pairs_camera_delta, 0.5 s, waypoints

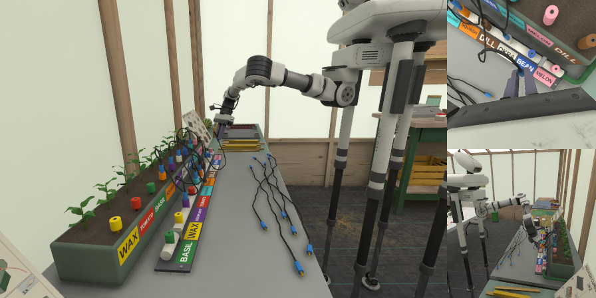R -26 -63 1161, -28 96 1, -64 -20 74, 12. Base. Camera 413, -2 -96 -28

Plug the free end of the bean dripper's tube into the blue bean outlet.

position x=-48 y=+30 z=+5 rotation rx=-9.9 ry=+4.1 rz=+16.8 grip=-12 | base forward=+0 left=+0 turn_left=+0.0
